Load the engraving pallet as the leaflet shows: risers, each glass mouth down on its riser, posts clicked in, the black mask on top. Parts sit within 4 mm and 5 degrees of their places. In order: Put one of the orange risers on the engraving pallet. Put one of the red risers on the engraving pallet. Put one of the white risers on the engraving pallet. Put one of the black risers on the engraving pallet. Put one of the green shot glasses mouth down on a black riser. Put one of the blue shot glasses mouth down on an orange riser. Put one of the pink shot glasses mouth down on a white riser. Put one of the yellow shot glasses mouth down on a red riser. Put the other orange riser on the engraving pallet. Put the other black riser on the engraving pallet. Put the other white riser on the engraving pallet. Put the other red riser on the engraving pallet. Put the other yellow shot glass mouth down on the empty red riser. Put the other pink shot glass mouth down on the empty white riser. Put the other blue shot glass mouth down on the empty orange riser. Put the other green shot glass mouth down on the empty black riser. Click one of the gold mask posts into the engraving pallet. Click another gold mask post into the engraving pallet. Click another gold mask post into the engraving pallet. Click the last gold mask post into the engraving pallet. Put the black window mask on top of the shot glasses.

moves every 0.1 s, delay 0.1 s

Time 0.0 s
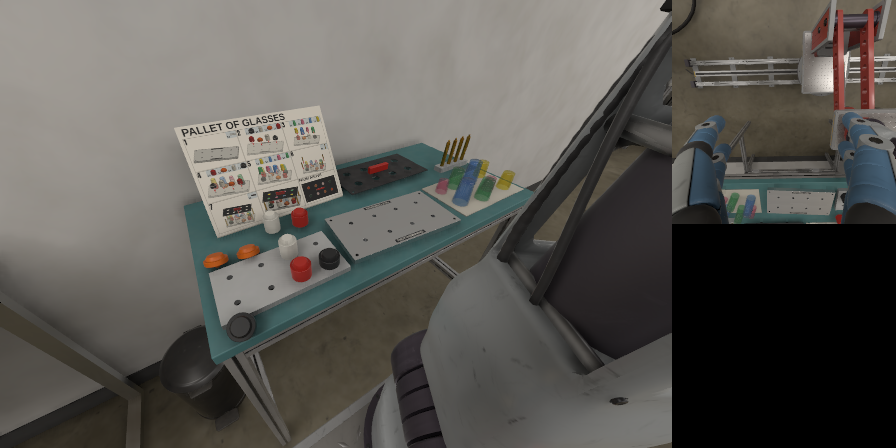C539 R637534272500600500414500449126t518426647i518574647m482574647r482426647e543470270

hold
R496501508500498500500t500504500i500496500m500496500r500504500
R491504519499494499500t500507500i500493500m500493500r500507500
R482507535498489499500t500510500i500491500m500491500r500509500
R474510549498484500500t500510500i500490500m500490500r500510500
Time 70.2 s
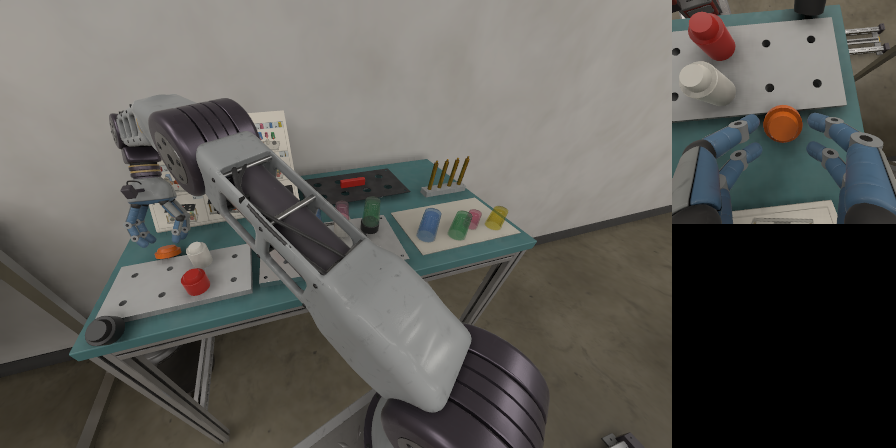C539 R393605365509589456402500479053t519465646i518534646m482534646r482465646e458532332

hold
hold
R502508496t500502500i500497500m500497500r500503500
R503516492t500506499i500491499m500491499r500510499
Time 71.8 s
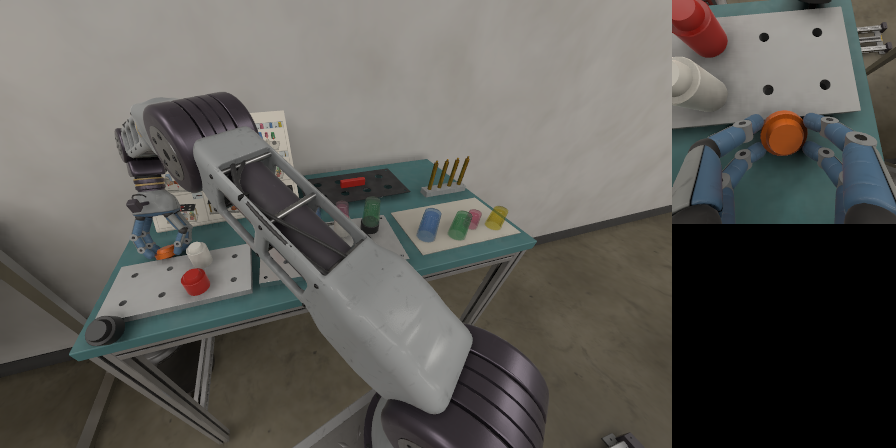C539 R394611362509590456402500479043t519470647i518530647m482530647r482470647e459530331

R500499500t500523492i500467487m500467487r500533487
R500494500t500516495i500476491m500478492r500523491
R500485499t499510497i500482494m500484495r500516495
R502471499t499506499i500487496m500489497r500510498
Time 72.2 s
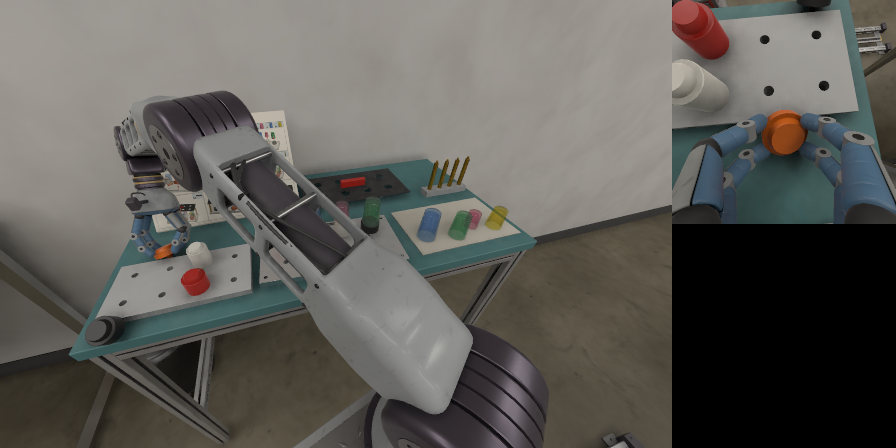C539 R394609362509589456402500479036t519475645i518527646m482525646r482476645e459530331

R507461498t499503499i500491497m500492498r500506499
R519458495502500500500t500502500i500493498m500495499r500503499
R531462491504500500500t500501500i500496499m500498500r500502500
R542472488505500501500t499500500i500497499m500499500r500501500
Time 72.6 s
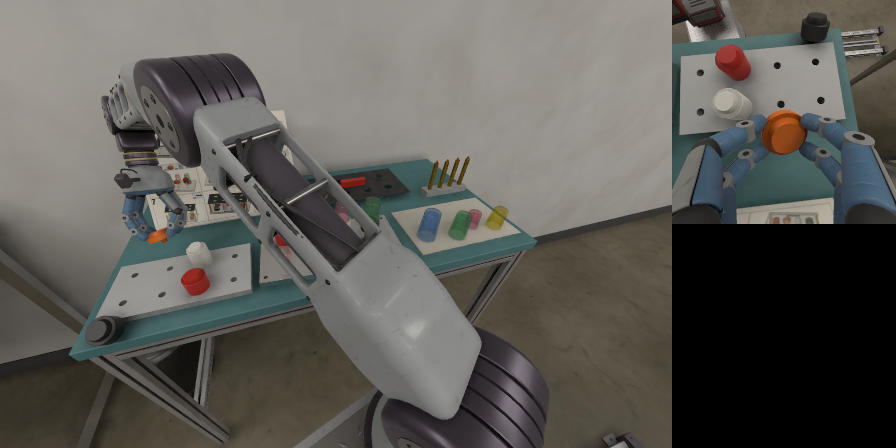C539 R399593360509590458402500479037t519473646i518527646m482525646r482474646e463520328

R549485488505500501500m501500500
R553494489506500501500i500498499m500501500r500501499
R554500490506500501500t500501500
R554503491506500501500t500503500i500495499m500497500r500504499
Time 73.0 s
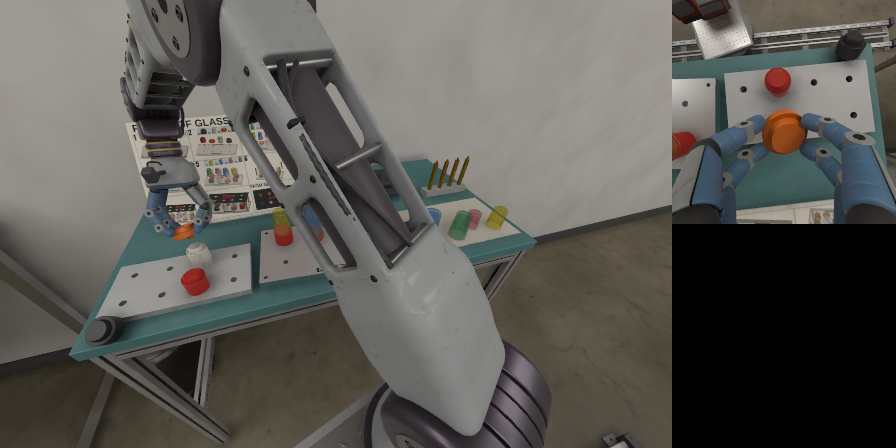C539 R421588355507594466402499479039t518473646i518527646m482526646r482474646e480497318

R554504493506500500500t500505499i500491498m500492498r500507498
R554503495506500500500t500505498i500490497r500508498
R554503497506499501500t500503499i500493498m500494498r500505499
R554504498506500501500t500502500i500495499m500496499r500503500
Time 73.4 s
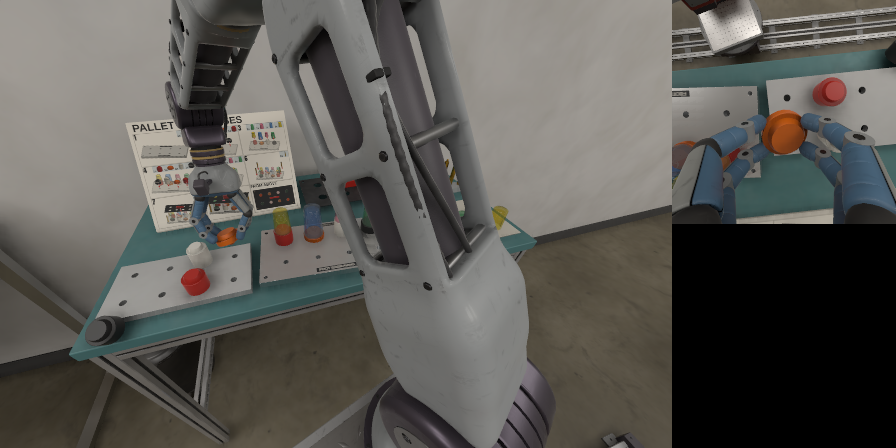C539 R445590353505597475402499480037t518473646i518527646m482526646r482474646e496484309

R554504500506500500500i500494499r500504500
R554504502506500500500t500503499r500505499
R554504503507500501500i500495499r500504499
R554504504507500501500t500501499i500497499m500498499r500502499
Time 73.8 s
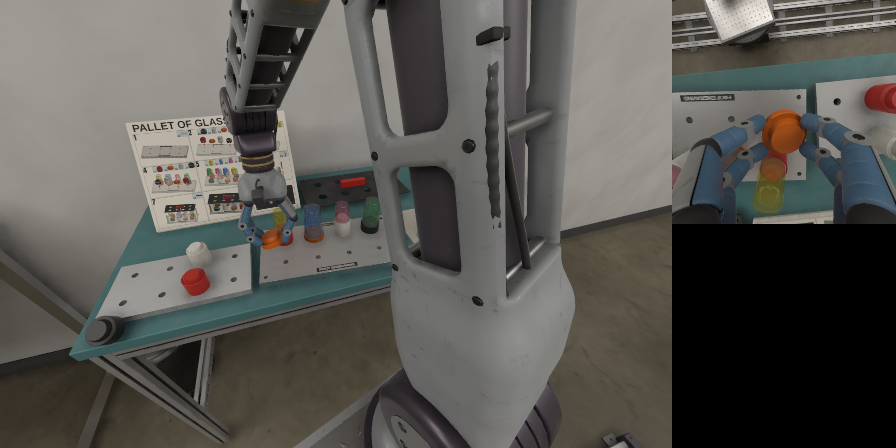C539 R468592353503599484402499479038t518473646i518527646m482526646r482474646e510476301

R554504506506500500500m500499499r500501500
R553505509506500500500t500502500i500495499m500497499r500503500
R552507510506500501500t500506499i500491497m500493498r500508498
R551512511506500501500t500510498i500485496m500487497r500514496
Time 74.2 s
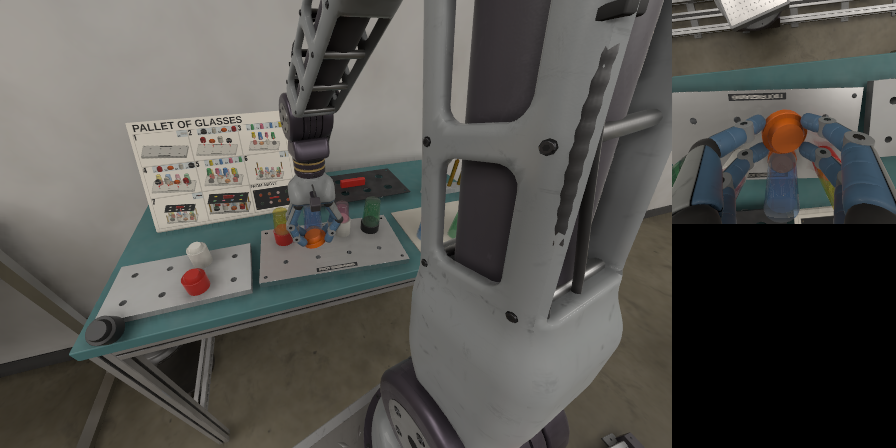C539 R492594356501600493402499479038t518473646i518527646m482525646r482474646e521473294

R547516511506500500500t500508498i500487496m500491498r500512497
R532520508t500504499i500490497m500498500r500507498
R516520504502500499500t500502499i500493498m500501500r500503499
R505515502t500501500i500495499m500503501r500501500
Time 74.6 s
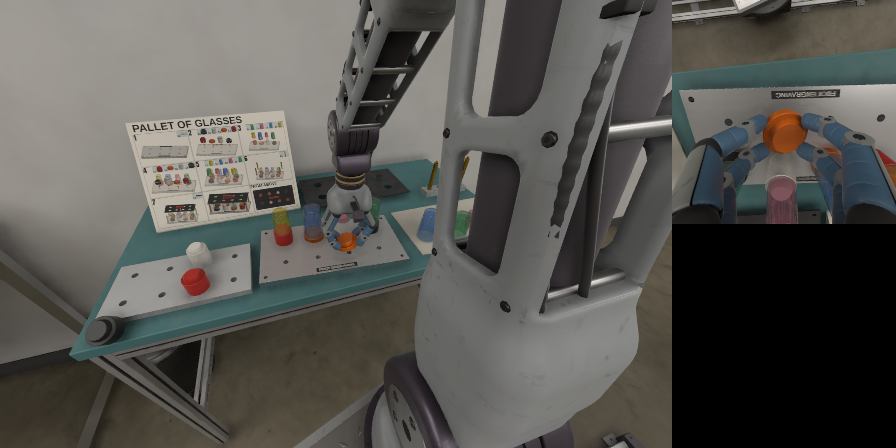C539 R508601360500600499402499479037t518474646i518527647m482522645r482475646e526472294

R501508501t500499500i500496499m500503501r499500500
R500504501i500497499m500503501
R500501500t500499500i500498499r500499500
Ri500497499m500501500r500501500
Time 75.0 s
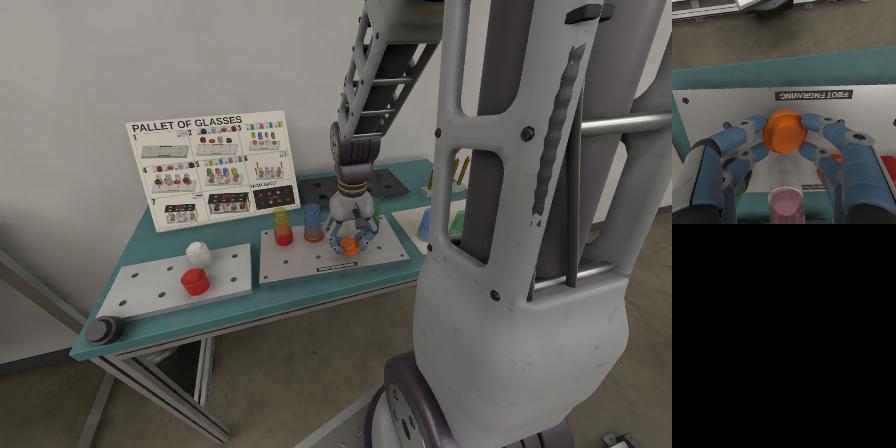C539 R509605361500600500402500479039t519473646i518527646m482525646r482474646e526473298

Rt500503500i500493499m500495499r500505499
Rt500507498i500488497m500491497r500510497
Rt500507498m500490497r500511497
R500500500500500501500t500503500i500492498m500499500r500505499
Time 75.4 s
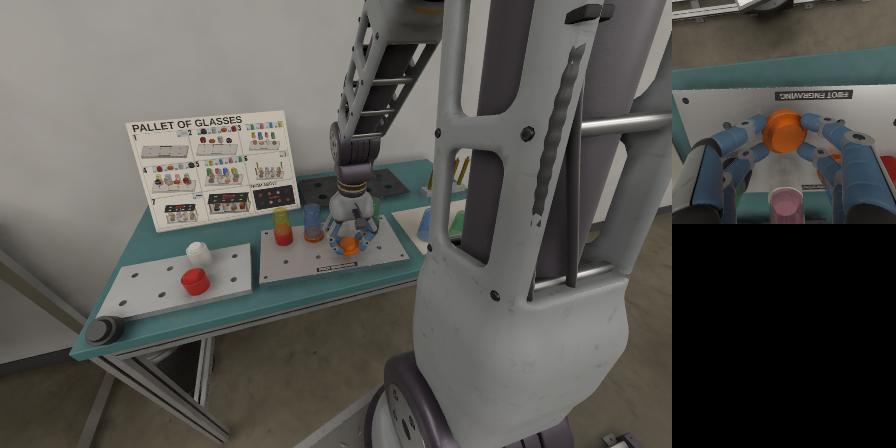C539 R509605361500600500402500479037t519474646i518527647m482522645r482475646e526473298

R501501500500500507500t500501500i500494498m500502501r500502500
R503501500500500513500t500499500i500496499m500503501r500501500
R505500500501500514500i500497499m500504501r499500500
R504500500501500513500t500499500i500498499r500499500
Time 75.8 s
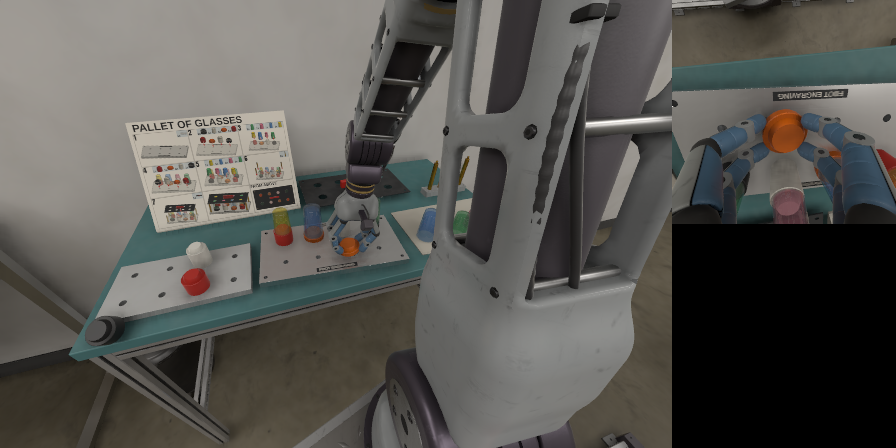C539 R510605361488599500403488479038t519473646i518527646m482524646r482474646e528473298

R502500500500500509500t500501500i500497499m500501500r500501500
R501500501500500505500t500504499i500493498m500495498r500506498
R501500500500500503500t500508498i500488497m500490497r500511497
hold
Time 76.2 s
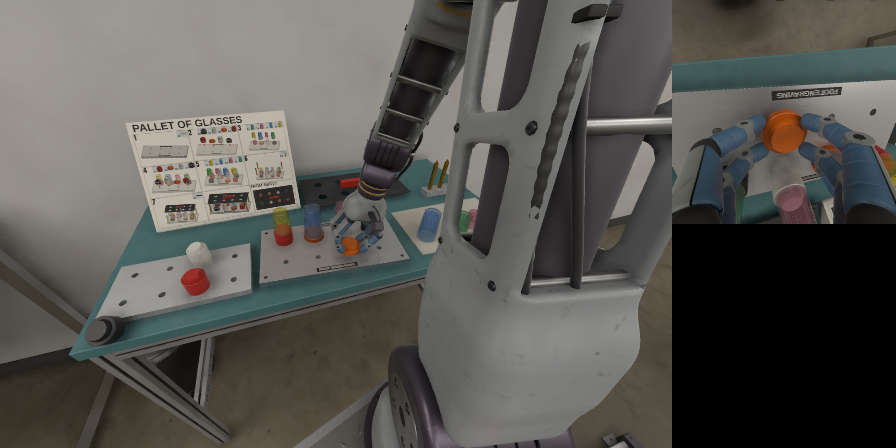C539 R510605361476597501405477479038t519473646i518527646m482523645r482474646e530473298

Rt500505499i500490497m500496499r500508498
Rt500502500i500492498m500499500r500504499
Rt500501500i500494499m500502501r500502500
Rt499500500i500496499m500503501r500501500
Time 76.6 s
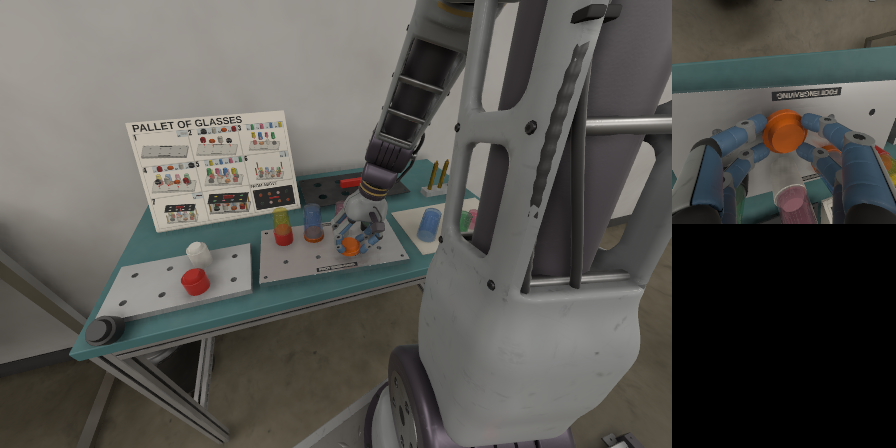C539 R510605361475597501405476479037t519474646i518527646m482522645r482475646e531473298

Rt500499500i500498499m500504501r500499500
R500504500
R500507500
R500508500t500503500i500494499m500496499r500505499
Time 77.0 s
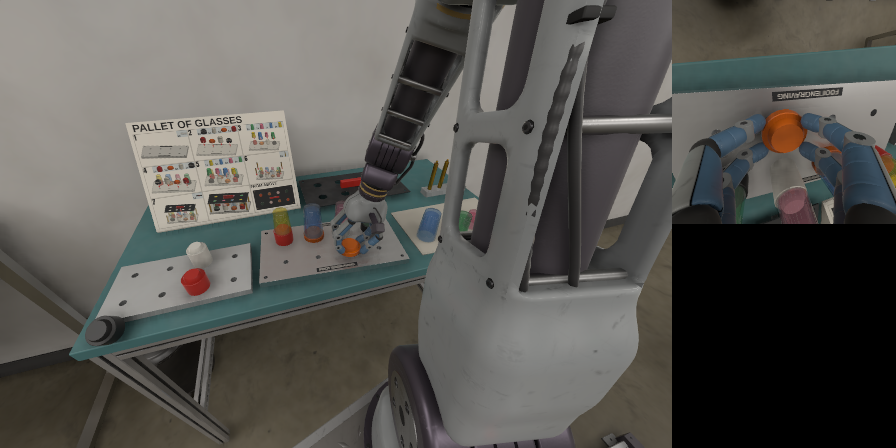C539 R510606361475597501405476479039t519472646i518527646m482526646r482473646e531473299

R500506500t500507498i500489497m500490497r500511497
R500504500t500510497i500485495m500487496r500514496
Rt500506499i500488497m500494499r500510498
Rt499503500i500491498m500499500r500506499
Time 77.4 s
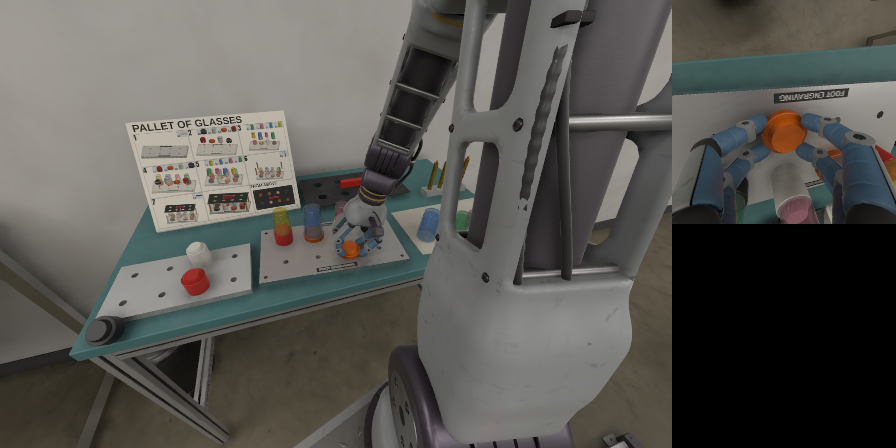C539 R510608361476597501405476479037t519475645i518527646m482521644r482475646e530474301

Rt499501500i500493498m500501500r500503499
Ri500495499m500501500r500502500
Rt501500500i500498500m500499500r500501500
R500500500i500501500m500499500r500501500
Rt500499500m500499500r500499500
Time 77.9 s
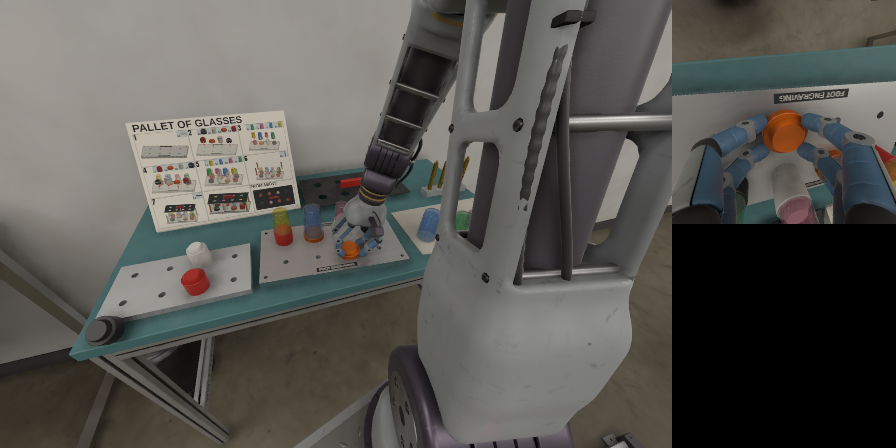C539 R510608361476597501405476479037t519474646i518528647m482523645r482475646e530474301

R500499500t500499500i500501500m500501500
R499496500t500498500i500502500r500498500
R499491500t500496500i500504500m500503500r500497500
R498476500t500493500i500507500m500509500r500493500
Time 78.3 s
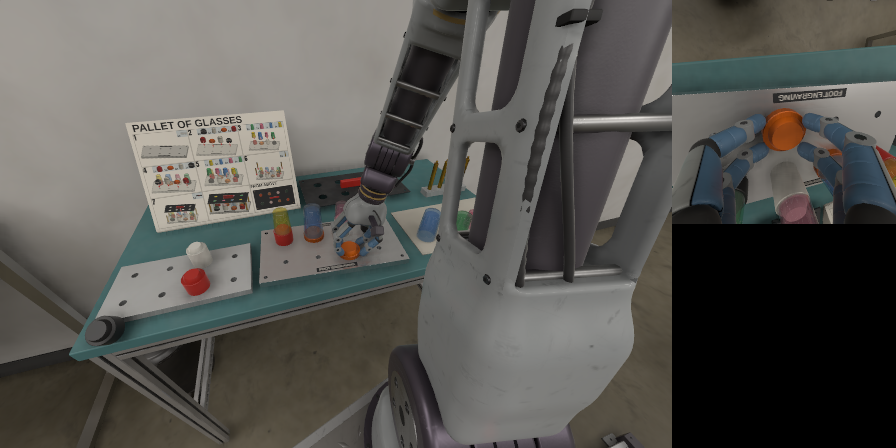C539 R510607361476597500405476479041t519472646i518529647m482523645r482473646e531474300

R494460501501500500500t499490500i500509500m500513501r500490500
R486452501502501500500t499491500i500508500m500513501r500490500
R477454501t499495501
R466461501502502499500t500498501
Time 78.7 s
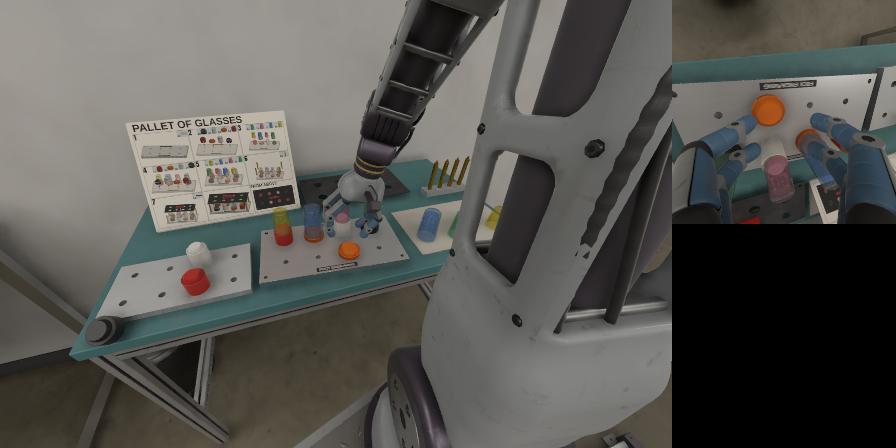C539 R506590361476597503405477480061t518462646i518538647m482537646r482463646e531471288

R456471501503503498500
R450484499504503499500m500501500
R447495497505503499500
R446502495505503499500
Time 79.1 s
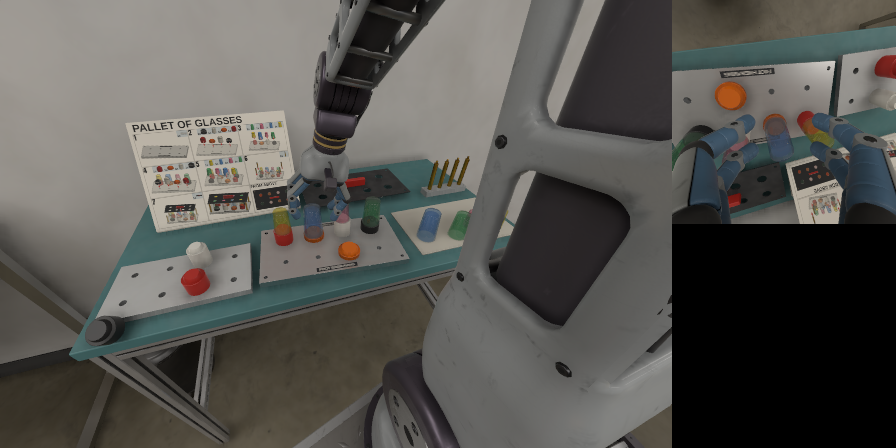C539 R487579361479597509403480483063t519461647i518539646m482539646r482461646e529470280

R446507492505503499500
R446509489505504499500
R446509487505504499500
R448510484505504500500
